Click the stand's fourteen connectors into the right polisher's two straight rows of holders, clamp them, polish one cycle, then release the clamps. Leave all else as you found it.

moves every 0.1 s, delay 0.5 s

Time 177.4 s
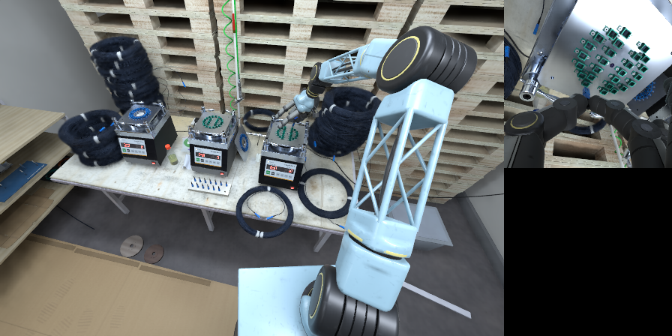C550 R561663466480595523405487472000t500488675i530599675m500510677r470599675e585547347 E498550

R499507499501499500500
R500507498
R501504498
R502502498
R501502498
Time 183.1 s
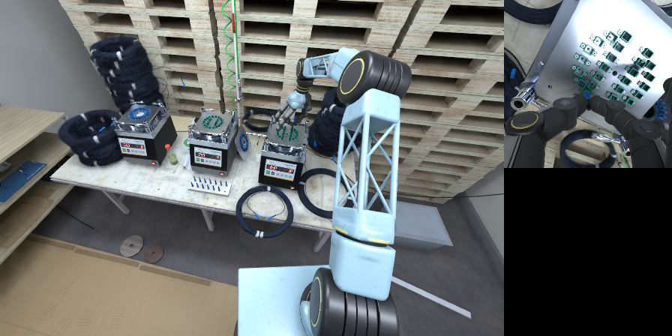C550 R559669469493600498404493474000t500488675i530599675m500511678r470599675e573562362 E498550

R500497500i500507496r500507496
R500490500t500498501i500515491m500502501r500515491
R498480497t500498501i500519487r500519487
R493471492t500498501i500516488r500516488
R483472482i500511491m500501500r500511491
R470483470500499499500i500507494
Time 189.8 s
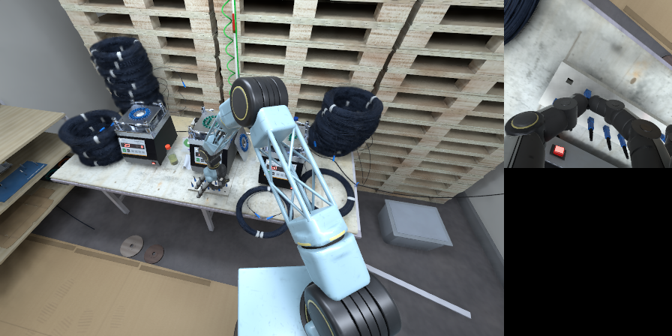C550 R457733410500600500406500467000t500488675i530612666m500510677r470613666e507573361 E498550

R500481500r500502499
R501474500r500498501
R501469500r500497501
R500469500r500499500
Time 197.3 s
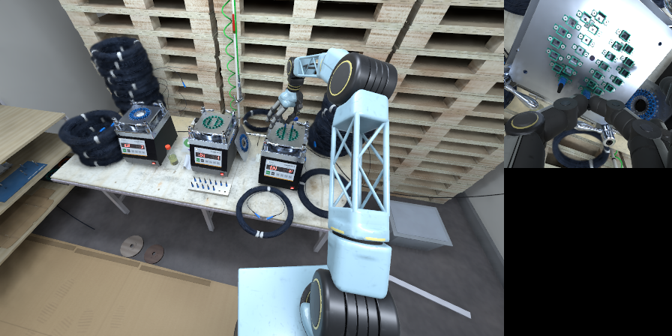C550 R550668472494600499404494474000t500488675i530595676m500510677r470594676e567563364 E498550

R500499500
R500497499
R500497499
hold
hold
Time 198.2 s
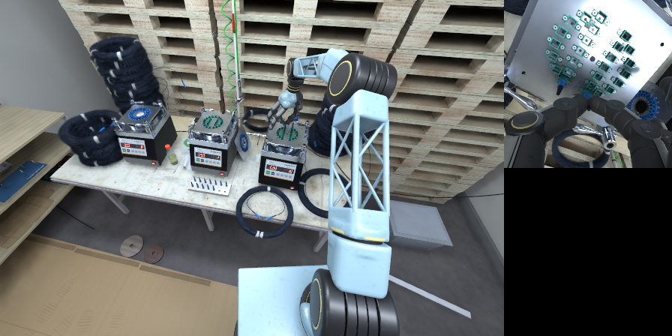C550 R550669472494600499404494474000t500488675i530595676m500510677r470594676e567563364 E498550

Rt500499499m500500499
Rt500499499i500502499m500501499r500502499
Rt500496499m500504499
Rt500496500m500504500
R500500500i500509496r500509496
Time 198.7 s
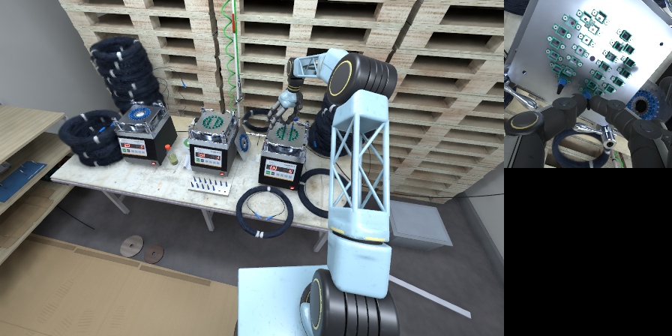C550 R550669472494600499404494474002t500486676i530595676m500512678r470594676e567563364 E498550

R500494500i500518490r500518490
R500486499t500499501i500520488m500501501r500520488
R495475494t500499501i500517488r500517488
R489470488i500511492r500511492
R476477475500499499500i500507495r500507494
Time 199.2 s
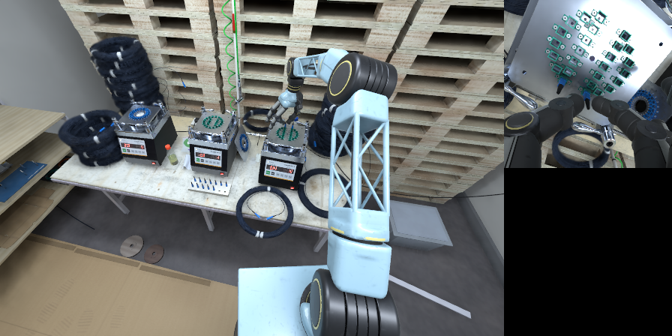C550 R550669472494600499404494474009t500483675i530597675m500515677r470596675e567563364 E498550

R466490464
R459498458i500501499r500502498
R459498458
R459499458500499500500i500502498
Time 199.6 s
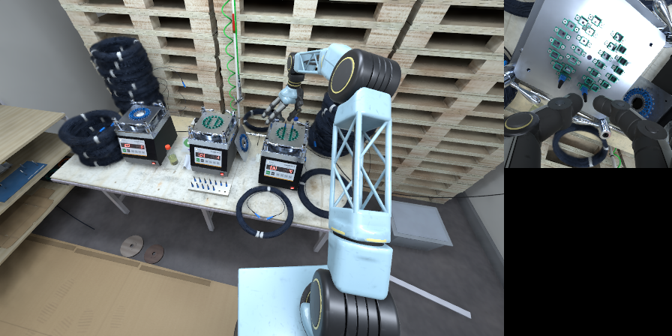C550 R548662470494600499404494474012t500481676i530619661m500517678r470619662e567561362 E498550

R460499458
R459499458499499499500
R460499458499499499500i500503497
R459502459
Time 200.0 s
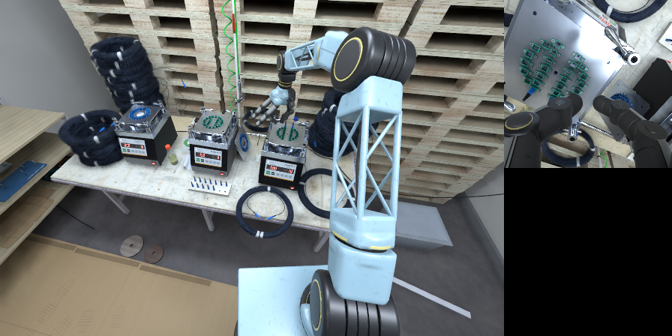C550 R535657457495600499404495473012t500481676i530623659m500517678r470624657e563548353 E498550

R459505460500499500500
R457512463500499499500
R456518467
R456527472499499499500
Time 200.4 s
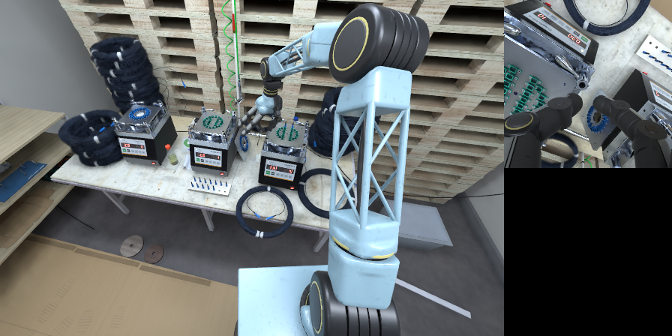C550 R518656440496600499404496472012t500481676i530622659m500517678r470625657e556537343 E498550

R458533477
R461540483500498500500
R463543489
R466547493500499499500
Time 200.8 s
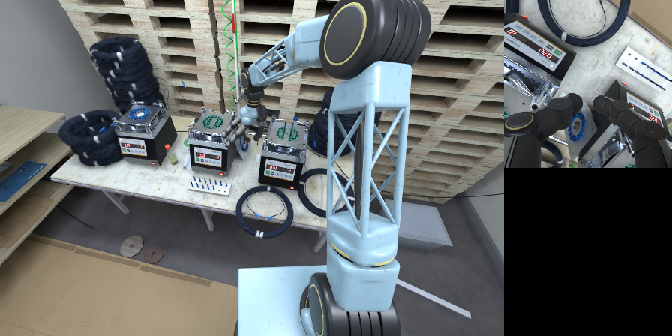C550 R501659424497600500404497471012t500481676i530622659m500517678r470625657e548531336 E498550

R467548496500499499500
R467549497
R468549497501499500500
R469549497
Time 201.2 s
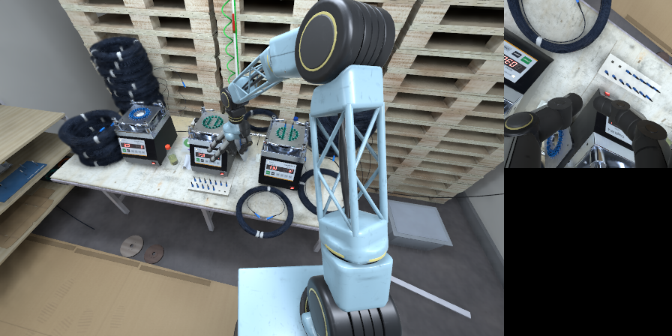C550 R485672416498600499405498470012t500481676i530622659m500517678r470625657e539534338 E498550

R468549497501499500500
R467549497501499500500
R468548497
R472543498
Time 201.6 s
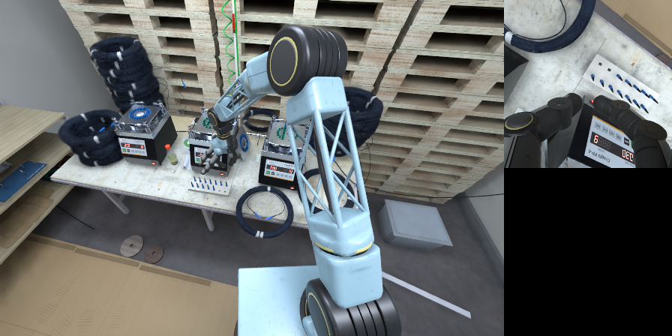C550 R471692414499600499405499469012t500481676i530622659m500517678r470625657e528545347 E498550

R477536498
R484525498
R490516498
R495508500
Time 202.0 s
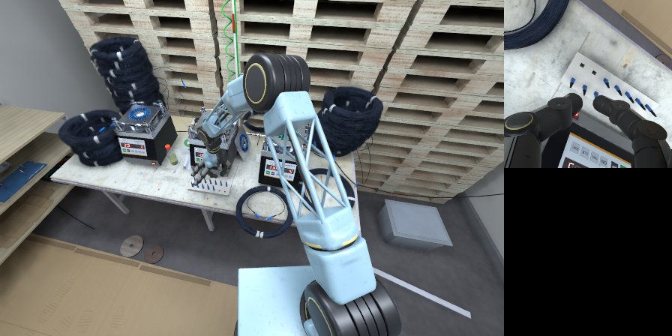C550 R458711413500600499405500468012t500481676i530622659m500517678r470625657e516558355 E498550

hold
hold
hold
hold
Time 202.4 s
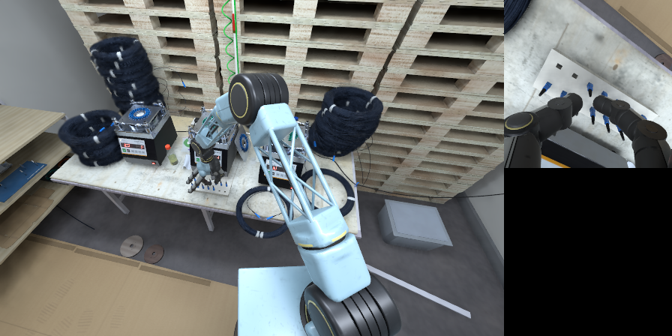C550 R450724412500600499405500468012t500481676i530622659m500517678r470625657e506570359 E498550

hold
R500506500
R500511500
R500517500
R500518500
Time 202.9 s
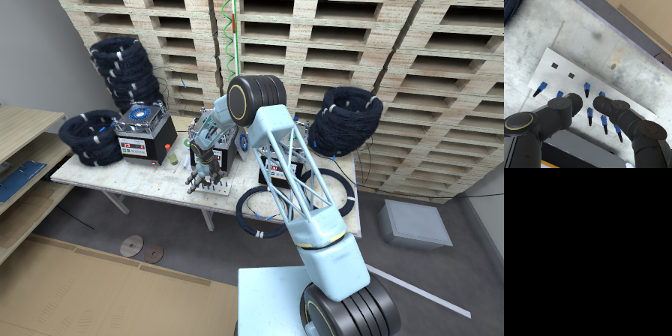C550 R449726412500600500405500468012t500481676i530622659m500517678r470625657e505571359 E498550

R501515500501499500500
R501509500
R500504500
hold
hold
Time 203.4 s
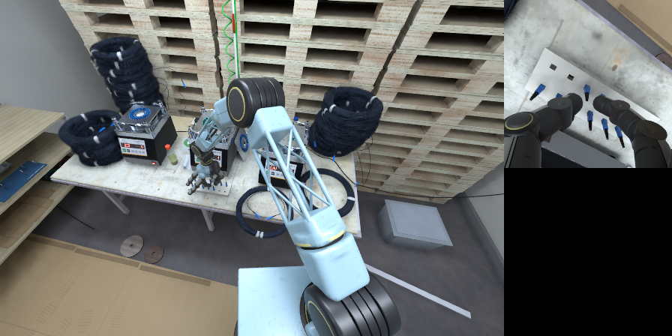C550 R449729412500600499405500468012t500481676i530622659m500517678r470625657e504574360 E498550

hold
Rt500502500i500503497m500498500
Rt500505500m500495500
Rt500505500m500495500
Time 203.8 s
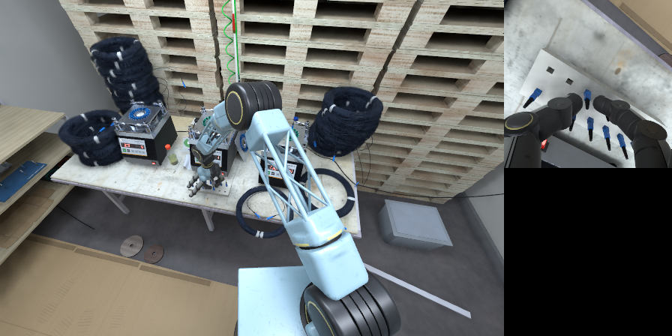C550 R449733412500600500406500467012t500481676i530622659m500517678r470625657e503576361 E498550

Rt500505500i500503497m500494500
Rt500505500m500494500
Rt500501500m500499500
Rt500504498i500502498m500493497r500498502
Rt500508496i500499501m500486493r500494505
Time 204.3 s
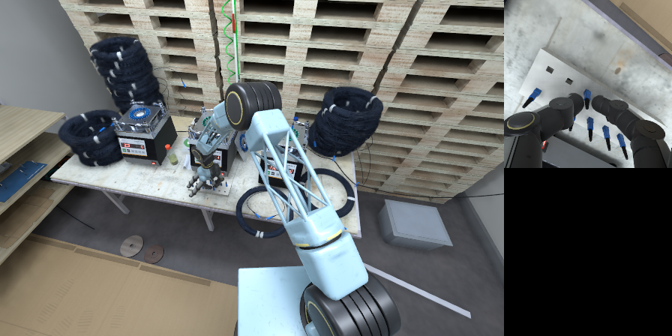C550 R449733412500600500406500467009t500483676i530622660m500515678r470625657e503576361 E498550

Rt500511495i500495504m500482491r500493506
Rt500511495i500493506r500492506
Rt500511495i500492506r500492506
Ri500493505m500483492r500492506
Rr500492505
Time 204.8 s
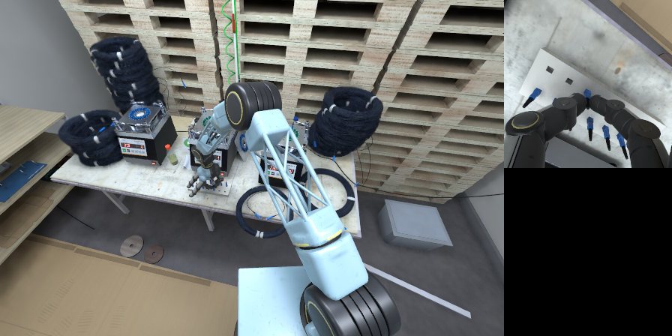C550 R449733412500600500406500467001t500487676i530621661m500511679r470624657e503576361 E498550

Ri500499501r500492505
Rr500492505
Rr500492505
Rr500492504
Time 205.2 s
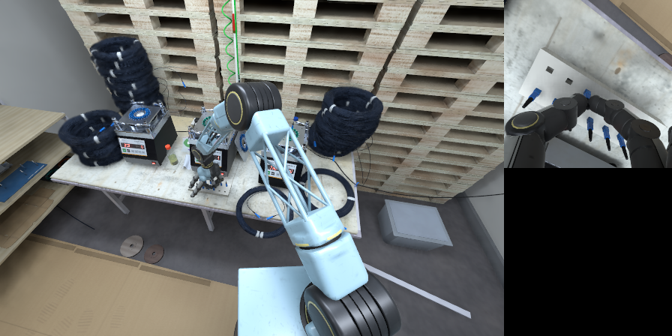C550 R449733412500600500406500467000t500488676i530615665m500510678r470616664e503576361 E498550

hold
Rr500495502
hold
hold
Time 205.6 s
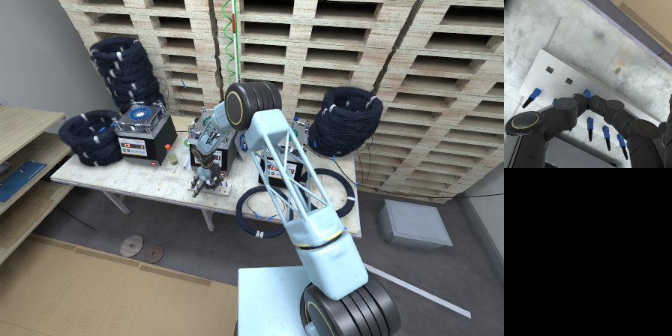C550 R449733412500600500406500467000t500488675i530607671m500510678r470605671e503576361 E498550

R500496500
R500490500
R501481500
R501474500
R500469500
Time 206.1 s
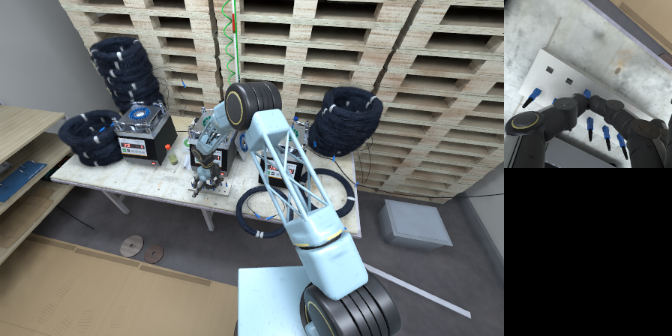C550 R449733412500600500406500467000t500488675i530608670m500510678r470596676e503576361 E498550

R500469500
R500480499
hold
hold
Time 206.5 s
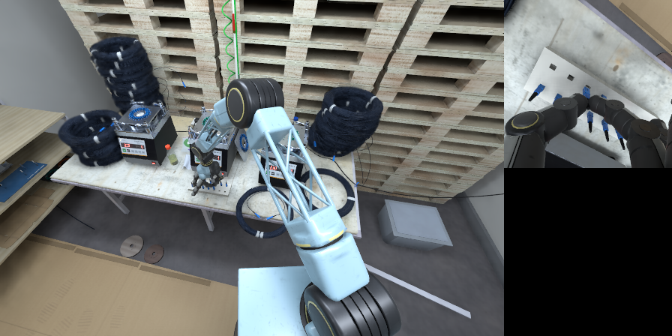C550 R449728412500600501406500467000t500488675i530608670m500510678r470596676e504574360 E498550

hold
hold
R507493501
R514484501e510482492
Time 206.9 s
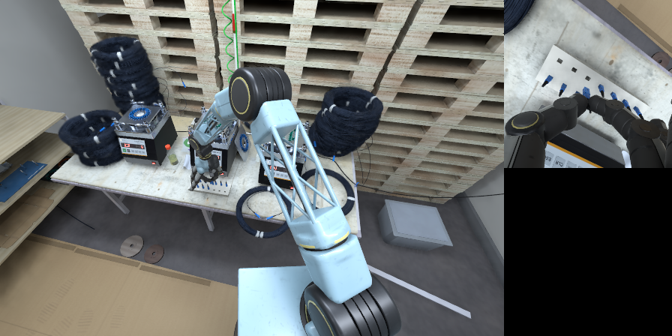C550 R449717412500600501406500467000t500488675i530608670m500510678r470596676e507566357 E498550

R524471501501501501500
R531464501
R536459502501501501500
R537457502501501502500
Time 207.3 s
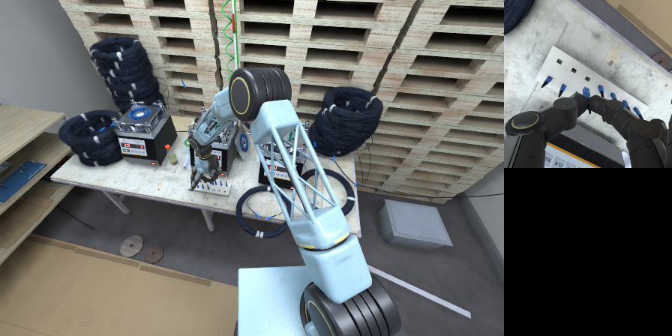C550 R449718412500600500406500467000t500488675i530608670m500510678r470596676e507566357 E498550

R537455502502501502500
R538455502502500502500
R538455502502500502500
R538456502502501502500
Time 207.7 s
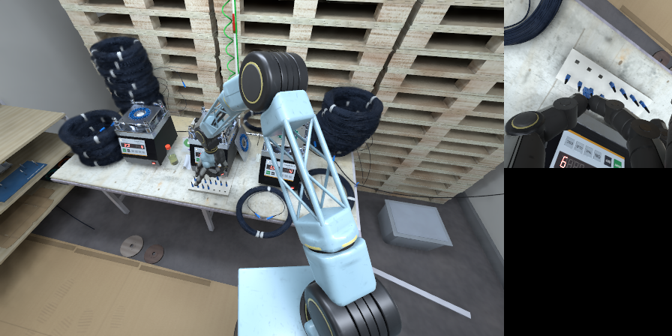C550 R459705412499600502405499468000t500488675i530608670m500510678r470596676e514556353 E498550

R538456502502501502500
R539457503502501502500
R541459507502501502500
R544463510502501502500
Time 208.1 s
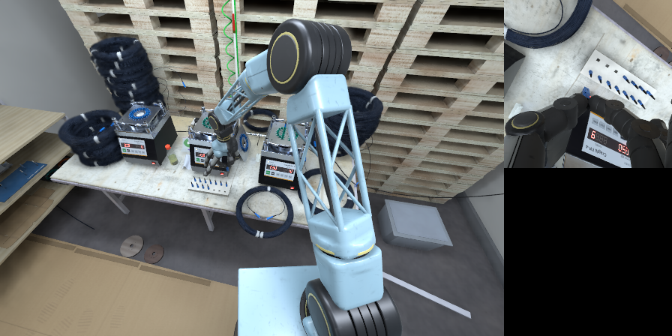C550 R474687413496600505405498468000t500488675i530608670m500510678r470596676e528542344 E498550

R545468516502501503500
R547474521503501503500
R548481526503501503500
R548488530503501502500
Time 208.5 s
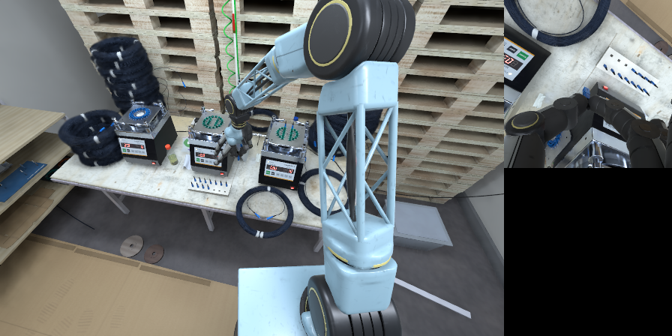C550 R489669414493599509405496469000t500488675i530608670m500510678r470595676e541530333 E498550

R547494534502501502500
R546499536502501502500
R546502538503501503500
R546503538503501502500
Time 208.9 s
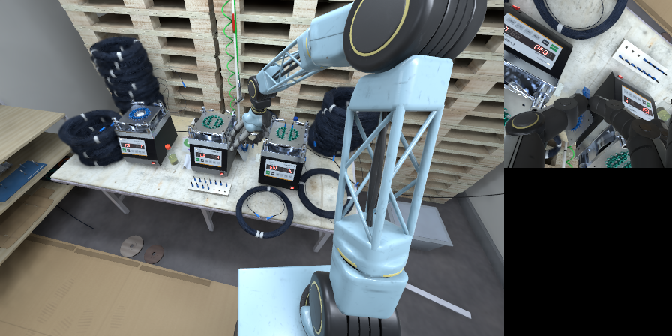C550 R508656421489598513405493470000t500488675i530608670m500510678r470595676e553524325 E498550

R546504538503501502500
R544506538503501502500
R544511537503501502500
R542517535503501502500
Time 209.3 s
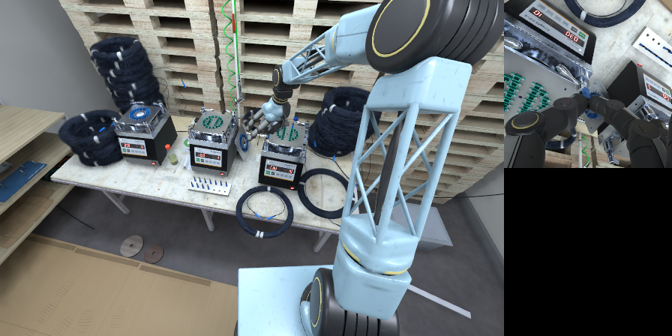C550 R527653435486598516405491471000t500488675i530608670m500510678r470595676e563526328 E498550

R535520530
R527519523502501501500
R516514514
R509509507
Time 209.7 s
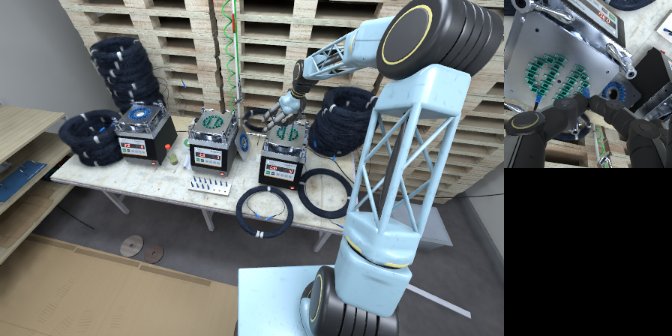C550 R545655450483596520405489472000t500488675i530608670m500510678r470595676e574533335 E498550

R504504503
hold
hold
R500501500501500500500
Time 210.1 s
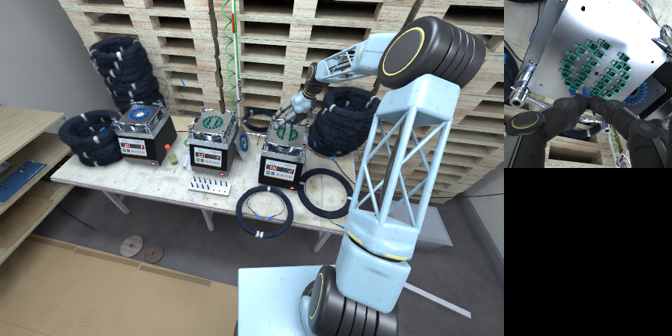C550 R558662461481596522405487472000t500488675i530608670m500510678r470595676e582542343 E498550

hold
hold
hold
R500504499500498501500
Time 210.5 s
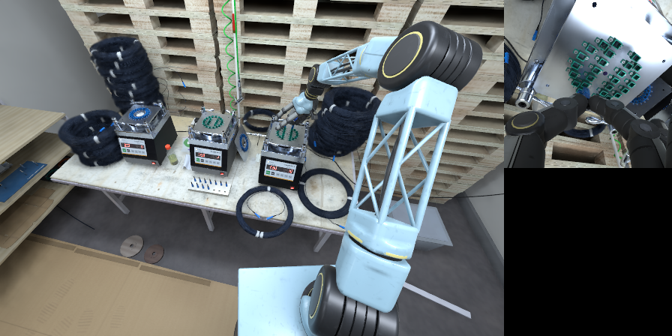C550 R560663463481596523405488473000t500488675i530608670m500510678r470595676e584545345 E498550

R500507499501497502500
R502507499
R501504498
R501501498
R501501497
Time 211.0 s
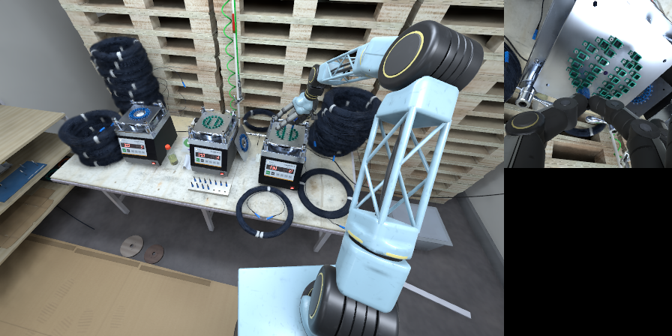C550 R560663463481595523405488472000t500488675i530608670m500510678r470595676e584544345 E498550

R502502498
R501502498499500500500
R499501501495500498500
R498501504491500495500
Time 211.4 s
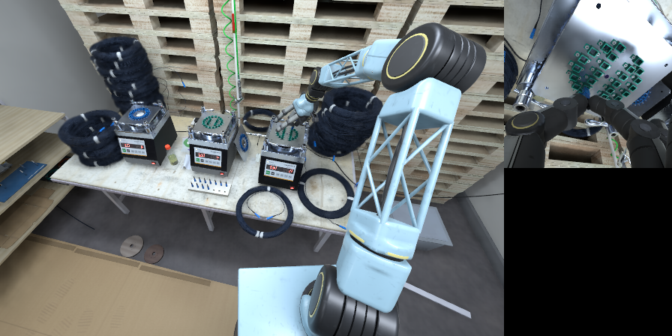C550 R560665462479595524406487470000t500488675i530608670m500510678r470595676e586545345 E498550

R495501508488500493500
R495502508487500493500
R495502509487501493500
R496503509488500493500
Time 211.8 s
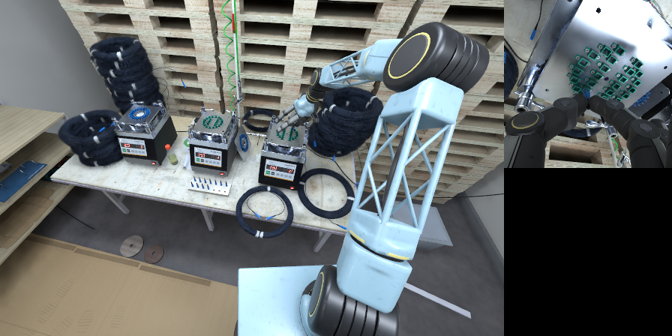C550 R561665461479595523406486470000t500488675i530608670m500510678r470595676e586545345 E498550

R496502506492500495500
hold
hold
R500501500500500500500
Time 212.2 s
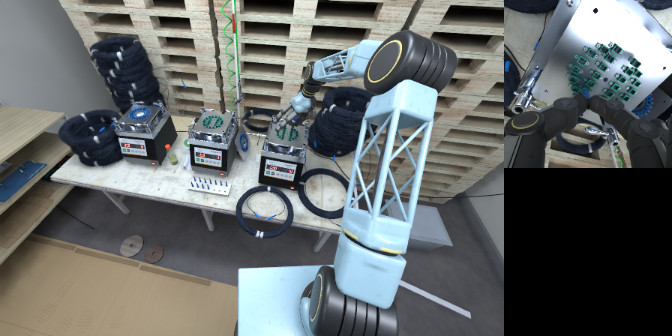C550 R560665463486599509405489472000t500488675i530608670m500510678r470595676e580551352 E498550

hold
R500501500
R501502499
R501506500
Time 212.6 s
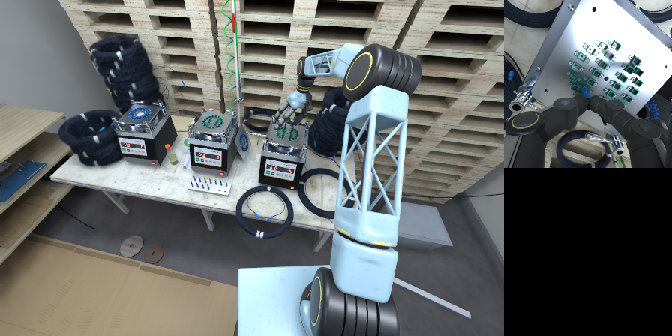C550 R559666465492600498404492473000t500488675i530608670m500510678r470595676e574558359 E498550

R500510500
R500511500
R500512499
R500514500
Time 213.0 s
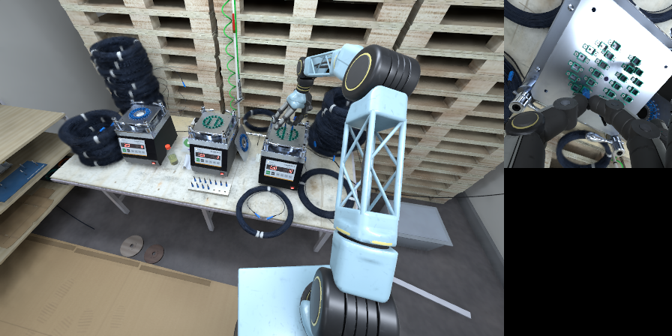C550 R558666465492600498404492473000t500488675i530608670m500510678r470595676e574558359 E498550

R500513500
hold
hold
R500504500
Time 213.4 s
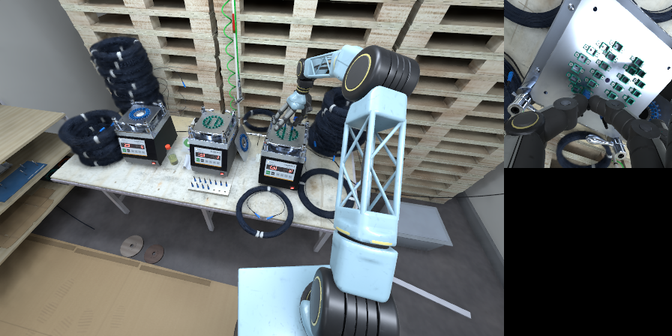C550 R558668466492600498404492473000t500488675i530608670m500510678r470595676e574559360 E498550

R500502500
R500500500
R500498499
hold
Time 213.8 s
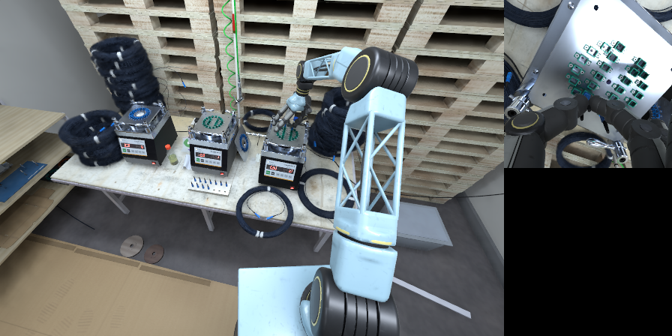C550 R558670466492600498404492473000t500489675i530608670m500510678r470595676e574559360 E498550

hold
hold
R500500500t500505498m500490496
Rt500501500m500499500
